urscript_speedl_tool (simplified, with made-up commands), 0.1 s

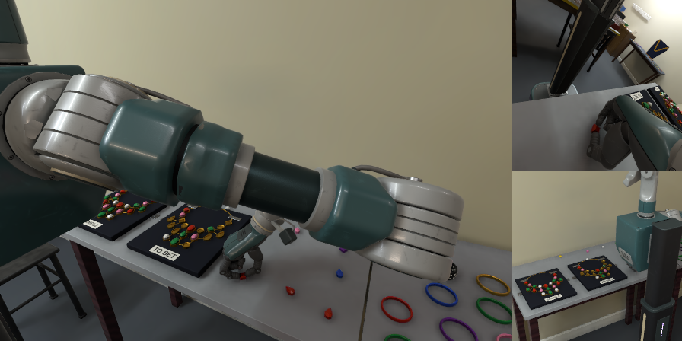R -46 490 487, 0 100 0, -98 0 -21, 6, tips 17 31 106, 18 60 108, 7 44 74, -10 41 65, -21 39 59. Base. Camera 491, -1 39 92, 100 3 0

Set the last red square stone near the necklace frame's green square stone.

speedl(in_tool([0.002, -0.004, 0.005, 0.00, 0.00, 0.00]), a=5)
rq_move(253)
set_thumb([0.000, 0.014, 0.000])
set_index([0.002, -0.016, 0.001])
set_middle([0.000, 0.000, 0.000])
set_ring([0.000, 0.000, 0.000])
set_little([0.000, 0.000, 0.000])
set_base([0.000, 0.000, 0.00])
